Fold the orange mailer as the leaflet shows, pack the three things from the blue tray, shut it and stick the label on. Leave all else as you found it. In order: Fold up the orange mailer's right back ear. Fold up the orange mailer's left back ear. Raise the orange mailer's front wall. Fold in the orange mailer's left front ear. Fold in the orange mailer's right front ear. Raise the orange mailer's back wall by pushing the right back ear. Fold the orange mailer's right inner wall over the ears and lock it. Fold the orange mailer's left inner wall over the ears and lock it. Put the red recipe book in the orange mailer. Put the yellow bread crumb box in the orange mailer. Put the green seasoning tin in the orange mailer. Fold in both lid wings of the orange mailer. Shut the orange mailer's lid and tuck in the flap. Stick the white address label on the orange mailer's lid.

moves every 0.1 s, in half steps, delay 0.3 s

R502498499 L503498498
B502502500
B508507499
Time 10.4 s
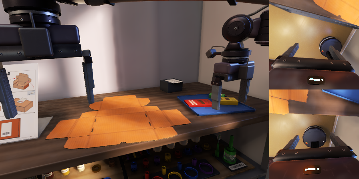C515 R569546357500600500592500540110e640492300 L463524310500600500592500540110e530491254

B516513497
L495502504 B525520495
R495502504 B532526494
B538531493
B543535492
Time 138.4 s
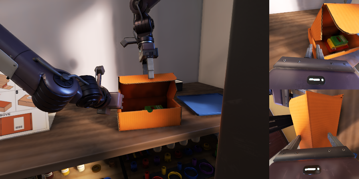C515 R511530394503596472490528595096e564428379 L478553385521552583597499476013e410465318

R504538492508500501500
R504526499517500502500
R504520502521500501500
R504522502522500503500e520498503
R504530505525500503500
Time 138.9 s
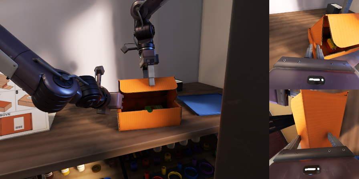C515 R511537392502597474490526596096e564431379 L478553385521552583597499476013e410465318

R504536505527500502500
R502536503524500502500
R503538500520500503500
R504534499518500501500
R504526499517500502500
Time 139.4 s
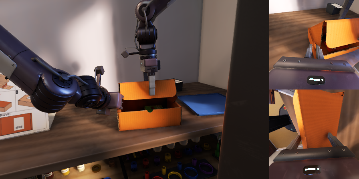C515 R511543392500600495490505599096e569432379 L478553384521552583597499475013e410465318

R505522494514500502500
R505520491508500501500
R505518494
R505516494496500498500
R505512496493500498500
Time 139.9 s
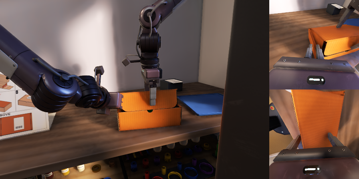C515 R511550391498599512489488599097e572435379 L477553386521552583597499476013e410465318

R505510496492500499514
R506510488489500499500
R507510479486502498500
R505514481
R505518486
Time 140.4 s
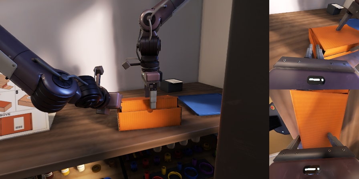C515 R511552390499600509489491599096e571437378 L477553385521552583597499476013e410465318

R503518498
R503520500497500500500
R503514500
hold
hold
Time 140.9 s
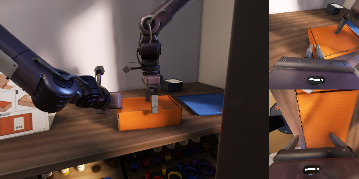C515 R512556387499600505490495599110e570440377 L478553385521552583597499476013e410465318

R504480499e502482506 L498482497497500502529
R504448499 L496452495495500504500
R503418500 L495430496492500503500e462450497
R506406498500500500460 L491430485485502507500e457436493
R523412507506498501460 L487442480477504510500
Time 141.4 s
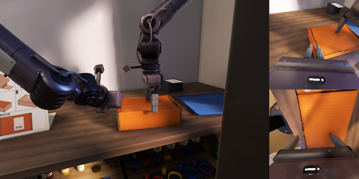C515 R512553387500600504490496599110e570439378 L477551385521553582597500475013e409464318

R541428524512498503460 L483456478470506510500
R555454538522496506500 L480466477466506511500
R564474547531494507500 L477468477466506511500
R568482549535494509460e577476486 L474470477467506513500
R568484546536494510460e581478480 L472472474467506513500
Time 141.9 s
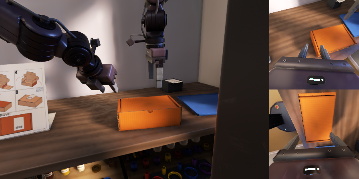C515 R518531391498599511488489599109e581424380 L473535381519570569596501472042e397447314

R567486544536494510460e586490474 L471472472464506513500
R567484544535494509460e596508461 L471472472464504513500
R567484547535494509500e601524445 L470472475464504513500
R569488547535494509500e600532433 L472474476464506513500
R568486546536494510500e587526430 L473474475464504513500
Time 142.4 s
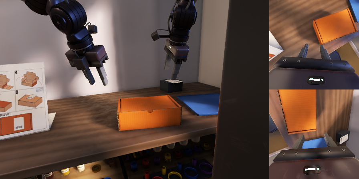C515 R536526405488590542485456589069e603418375 L465526374513590542594502466042e393435312

R568484546537494509500e573526431 L473472475465504514500
R568484546536494507500e558530435 L474474477469504512500
R567484547537494509500e544532443 L478480479472504509500e517482542
R564482547537494509500e529532455 L489488489482502506500
R564484547537494509500e521534461 L496496495
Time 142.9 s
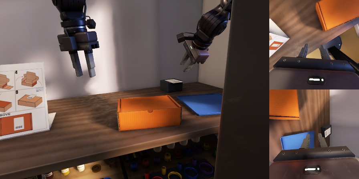C515 R555522419479570568486429569030e629425358 L457519368503599511592502460042e395431321

R564482549537492509500e511536471
R564484547537492509500e502532483
R561484544535494509500e493528498
R555486538531496507500e486528508
R542486531525496506500e484526512
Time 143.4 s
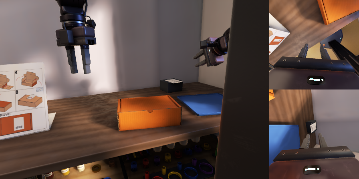C515 R573518433469541586489409539030e638433344 L455516365499600500591500459042e397428326

R529490521519496505500e486522511
R515494509
hold
hold
hold
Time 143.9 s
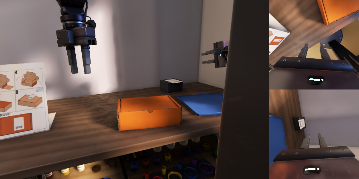C515 R586515442464518591494402517030e636440345 L455517366499600500591500459042e397428327

hold
hold
R497500500 L499500498
L497500500
hold
R498498497
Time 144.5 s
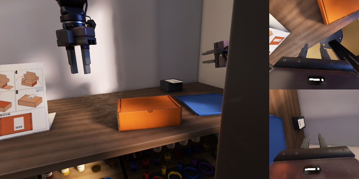C515 R586515442464518592494402517030e636440345 L455517366500600500591500459042e397428327

hold
hold
B502496503
B506486513
B512472525
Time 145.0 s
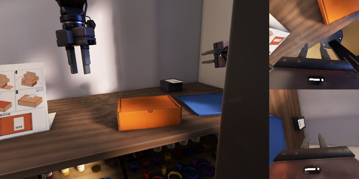C515 R586515442464518592494402517030e635440345 L455517366500600500591500459042e397428326

B517461535
B520455539
B519457537
B516465530
B510478520
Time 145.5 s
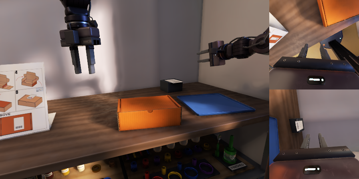C515 R584515454456518588492402516030e641441359 L460517367500600500594500467042e404428324

B504492508
hold
hold
hold
hold
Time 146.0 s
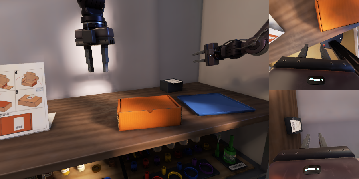C515 R583516467449518584491402516030e648440380 L467517370499600500597501475042e416428320

hold
hold
hold
hold
hold
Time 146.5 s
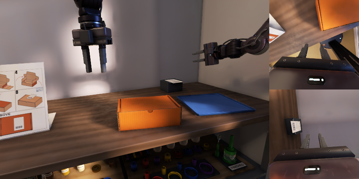C515 R583516467449518584491402516030e648441379 L467517370499600500597500475042e415428321

R498498497
R500510500e497512502 L500510500e501512504
R502526499e497528502 L503526500e501526504
R500538497e497540502 L502538499e501538504
R499546498e492548503 L499548498e502546503
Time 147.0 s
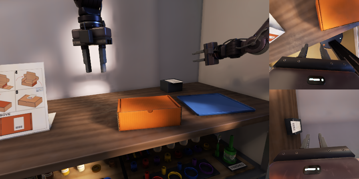C515 R583515466449518584491402515030e648441379 L466517370500600500597500475042e416428321

R499546498e492546503 L498546497e502544503
R500536497e497540502 L499538496e500538503
R500536497e498540501 L500538497e500540503
R500536497e498542501 L500538497e501540504
R500538497e498542501 L500538497e501542504
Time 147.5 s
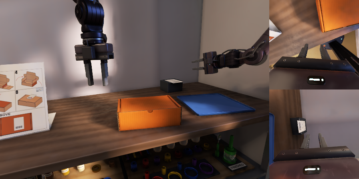C515 R583528466449518584491402515030e647451379 L466529370499600500597500475042e416438322

R502532499e501538502 L500532497e501540502
R499518498e503526500 L500520497e501528502
hold
hold
R500498497
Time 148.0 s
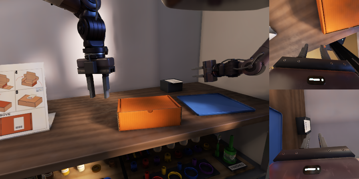C515 R583538467449518584491402515030e647462379 L467539370500600500597500475042e416449322

hold
L499500498
R496502505
R487508520
R480514530
R480516533
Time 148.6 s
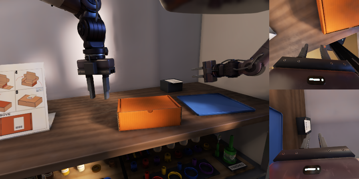C515 R583538466449518584491402515030e648463379 L467539370500600500597500475042e416451321

R482514529
R484510522
R490506513502502499500
hold
R502498499500500500500
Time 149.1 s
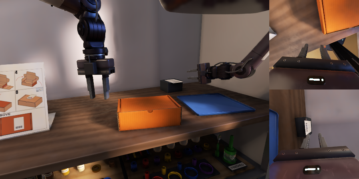C515 R578542475449518584491402515030e641468383 L466539370500600500597500475042e416451321

hold
hold
R499498498
hold
R500496497
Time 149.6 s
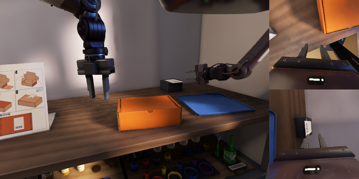C515 R577543476450517585491402515030e639469384 L466539370500600500597500475042e416451321

hold
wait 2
R492518506
R483538518
R476552528
R474554535
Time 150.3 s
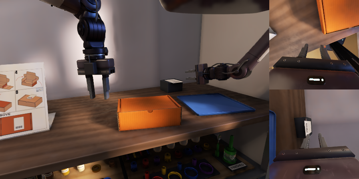C515 R577542476450517585491402515030e640469384 L466539370500600500597500475042e416451321

R473536536
R475514537
R480504530
R486500524
R493500511
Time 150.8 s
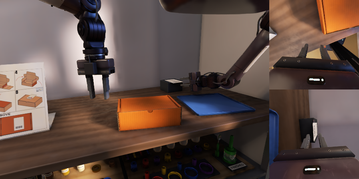C515 R571555485449517585491401515030e624482386 L466539370500600500597500475042e416451321

R498498501
hold
R500496497500500500470
hold
hold
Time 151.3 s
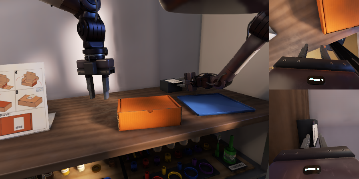C515 R567556491450517585491402515030e617485386 L466539370500600500597500475042e416451321

hold
hold
hold
hold
hold
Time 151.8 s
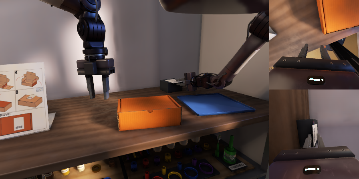C515 R567556491450518585491402515012e617485387 L466539370500600500597500475042e416451321

R502502496
R503486490e517478512
R505466484
R507450482
R504442489
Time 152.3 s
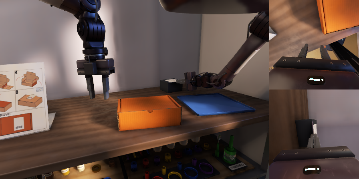C515 R567554491450517585492401515000e617485387 L466539370500600500597500475042e416451321

R501446492
R499450496
R499458498
R500466497
R500478497
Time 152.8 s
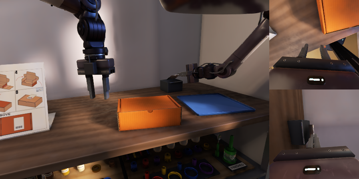C515 R568541488450518585491402515000e630473389 L466539370500600500597500475042e416451321

hold
R500498497
hold
hold
hold
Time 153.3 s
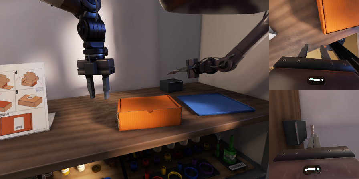C515 R568535488450518585491402515000e634467389 L466539370500600500597500475042e416451321

R486498473e500492503 L516496523500502500500e511492537
R473496445497502500500 L530492552500504500500e526480573
R465496431496506498500 L539490571500506500500e536466589
R460498422496506498500 L544490580500506500500e548458595
R455498416496506501500 L544490583500506500500e554464590
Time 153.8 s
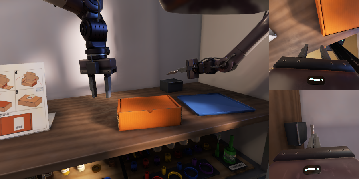C515 R566536484450518585491402516000e634467389 L469539374500600500597500474042e416450324

R455496416496506501500 L544490580502506499500e554480577
R455498416496506498500 L541490572502506499500e552494564
R456496417496506498500 L535490562500506500500e548496556
R455498416494504499500 L527494548e543490543
R454498417496504501500 L518494534502502499500e532482528
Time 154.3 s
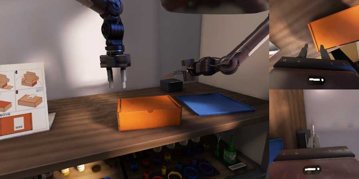C515 R555535462455523587491403521000e638466387 L480537397500600500595500468042e429441348

R454496417497506500500 L508496517e519486515
R455496416496506498500
R452496415496506498500e461552492
R454496417497506500500e462568474
R455500416497506500500e466582456 L500498497
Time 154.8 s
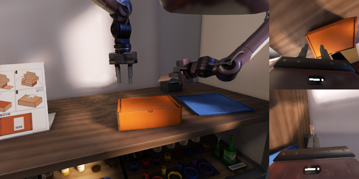C515 R543535440460527588491404526000e633472387 L486535407500600500594500466042e439438357

R456498417497506500500e463586443
R458496419497506500500e460584432
R456496420496506498500e465588406
R455498419496504498500e466586377
R459498418497506500500e460572367
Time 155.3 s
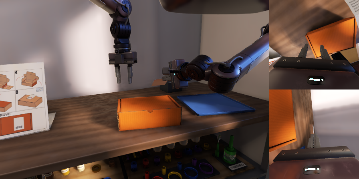C515 R530534417465532588492405531000e623492378 L486535407500600500594500466042e439437357

R464498424497506500500e457552379
R467500434496504498500e459532398
R474500450497504500500e467518422
R482498463e476510443
R491498479e488504469
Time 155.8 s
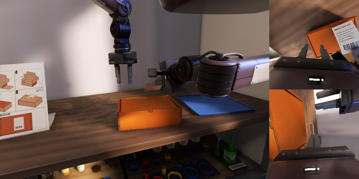C515 R519534395470536589493407535000e612512346 L485535407500600500594500466042e439438357

R498500491500500500500
hold
hold
hold
hold
